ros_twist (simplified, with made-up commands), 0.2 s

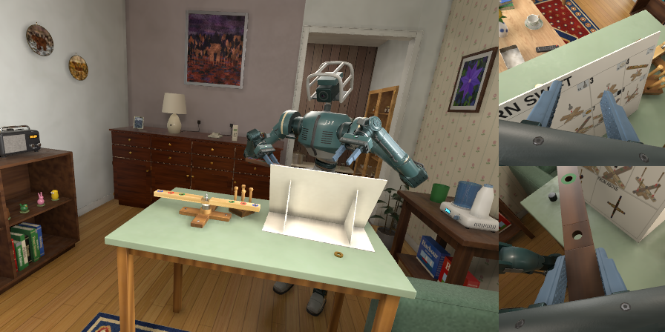R 353 -101 971, 5 78 -62, 100 -7 0, 36. L 467 269 1089, 73 -19 -65, -25 -97 0, 50. Base. Camera 1426 570 1264, -77 -60 -24, -63 77 9

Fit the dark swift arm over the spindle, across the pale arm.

right_twist: {linear: {x: 0.087, y: -0.183, z: 0.134}, angular: {x: 0.03, y: 0.00, z: -0.65}}
right_gripper: {position: 0.000}
left_twist: {linear: {x: 0.000, y: 0.000, z: 0.000}, angular: {x: 0.00, y: 0.00, z: 0.00}}
left_gripper: {position: 0.050}
cmd_vel: {linear: {x: 0.000, y: 0.000}, angular: {z: 0.00}}
